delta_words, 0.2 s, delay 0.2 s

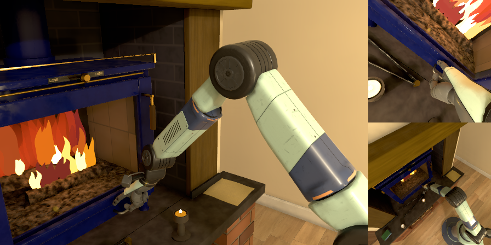R -152 563 818, 11 99 -9, -77 14 62, 0, tips 26 84 87, 26 146 94, 5 40 64, -9 37 58, -21 38 55. Camera 1332, 0 30 95, 100 1 0

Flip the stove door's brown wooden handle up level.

R right 64 up 57 away 58 tipaway 6 tipleft 8t501500500i500499500m500500500r500500500l500500500
